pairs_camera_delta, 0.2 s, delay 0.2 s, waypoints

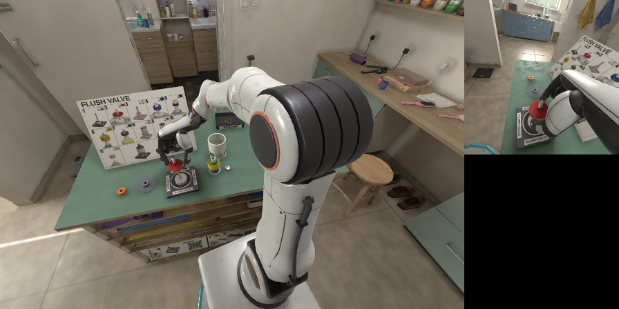R -216 31 668, -9 89 45, -97 -17 15, 33, tips 22 29 177, 21 101 178, 9 64 89, -14 61 80, -31 59 72. Camera 647, 0 -67 -75

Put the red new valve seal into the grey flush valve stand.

position x=+0 y=+24 z=+26 rotation rx=+0.1 ry=+0.0 rz=+0.1 grip=-16 thumb thumb_x=+0 thumb_y=+12 thumb_z=-2 index index_x=+1 index_y=-12 index_z=-2 middle middle_x=+0 middle_y=+0 middle_z=+0 ring ring_x=+0 ring_y=+0 ring_z=+0 little little_x=+1 little_y=+0 little_z=+0
